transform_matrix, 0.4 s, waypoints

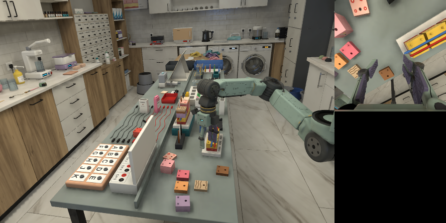R 640 126 107, 1 0 -100, -9 -100 0, 62. Base. Camera 171 870 631, 63 -67 -39, -74 -66 -6
matrix: 0.996 -0.091 0.008 0.640 -0.091 -0.996 -0.003 0.126 0.008 0.003 -1.000 0.107; gripper: 0.062
base: 0.000 0.000 0.000

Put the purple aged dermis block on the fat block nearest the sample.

matrix: 0.905 0.426 0.002 0.626 0.426 -0.905 0.001 0.182 0.002 0.000 -1.000 0.104
